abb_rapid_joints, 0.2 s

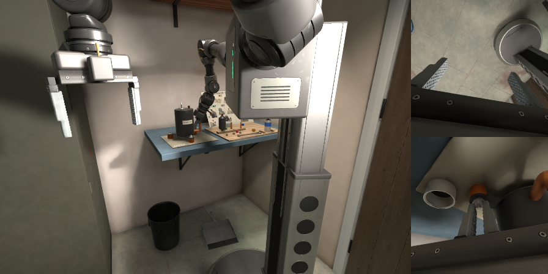R joints 134 60 133 117 33 -15 105, 304 -598 55, 45 -2 -89, 3 100 -1, 13. L joints 135 44 -126 133 -67 22 -53, 401 299 283, 0 0 -100, -73 -69 0, 110. Torso joints 796. Base. Camera 206 650 356, 2 -96 -28, -100 -1 -3
T_ROB_R: MoveAbsJ [133.7,60.3,132.8,116.9,33.1,-15.4,105.3], vmax, fine, tool0;
T_ROB_R: g_MoveTo 12.6;
T_ROB_L: MoveAbsJ [135.2,43.8,-125.6,133.1,-67.1,21.5,-53.0], vmax, fine, tool0;
T_ROB_L: g_MoveTo 110.0;
Set_torso [796.3];
Set_base [0.0,0.0,0.0];

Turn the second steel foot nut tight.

T_ROB_R: MoveAbsJ [133.6,60.0,132.9,116.8,32.8,-15.0,105.8], vmax, fine, tool0;
T_ROB_R: g_MoveTo 27.6;
Set_base [-0.1,0.0,0.0];
